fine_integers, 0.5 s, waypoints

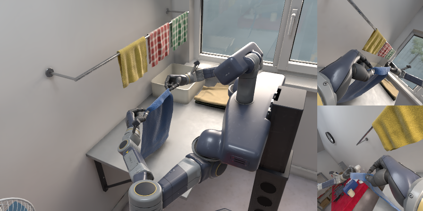R 439 -160 1148, -15 98 -15, 94 19 28, 0, tips 17 40 123, 17 55 124, 6 45 63, -10 43 56, -22 42 51. L 441 62 1147, -17 -97 -16, -94 21 -28, 0, tips 16 -40 123, 16 -55 124, 6 -45 63, -10 -43 56, -22 -42 51. Base. Camera -112 825 1808, 44 -70 -56, -87 -49 -7
43866,-15991,114767,-10222,-15978,-12219,0,1727,3961,12320,1656,5481,12414,631,4473,6251,-992,4287,5586,-2180,4171,5074,44142,6212,114659,10014,-16136,12006,0,1615,-3978,12271,1635,-5519,12387,633,-4470,6294,-999,-4332,5575,-2188,-4192,5070,0,0,0

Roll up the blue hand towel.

43849,-16043,121074,-9026,-15740,-12915,0,1949,7082,10680,2242,2490,10707,626,4483,6254,-1004,4313,5575,-2142,4172,5068,44092,6268,120870,8862,-15854,12627,0,1993,-6959,10728,2285,-2593,10751,628,-4454,6274,-1011,-4359,5561,-2150,-4192,5066,-5,-14,-2
